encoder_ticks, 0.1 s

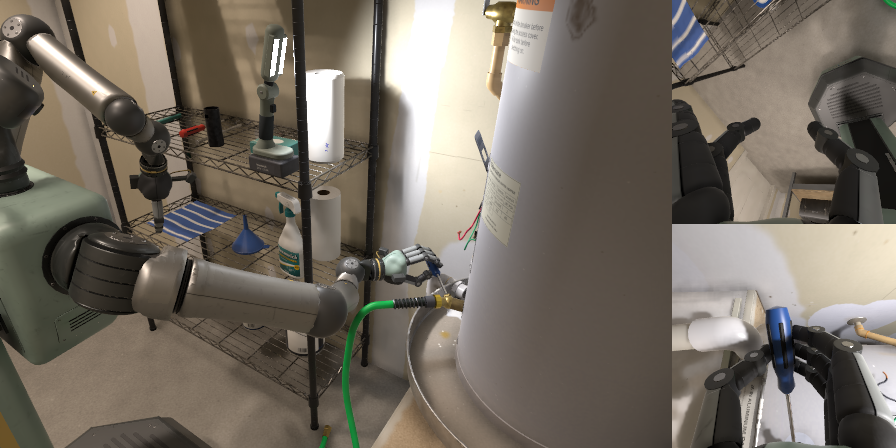R joints 59 41 -93 66 49 -66 66, 773 -487 684, 71 -70 -6, 8 -1 100, 17, tips 0 -19 144, 23 15 145, 0 16 147, -23 13 145. L joints 147 12 -114 128 -68 41 -108, 369 108 840, 5 30 -95, -53 -80 -28, 55, tips 0 37 145, 23 -101 131, 0 -35 146, -23 -101 131. Torso joints 459. Camera -195 -815 1355, 73 49 -48, 55 -83 0
2721,2514,984,2802,2609,1298,2802,17,0,-19,144,23,15,145,0,16,147,-23,13,145,3718,2187,751,3503,1271,2511,819,55,0,37,145,23,-101,131,0,-35,146,-23,-101,131,459

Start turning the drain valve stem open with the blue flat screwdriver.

2725,2506,966,2790,2628,1295,2793,3,0,9,130,23,0,139,0,0,140,-23,3,141,3718,2188,751,3504,1271,2511,820,55,0,37,145,23,-103,128,0,-35,146,-23,-103,128,459
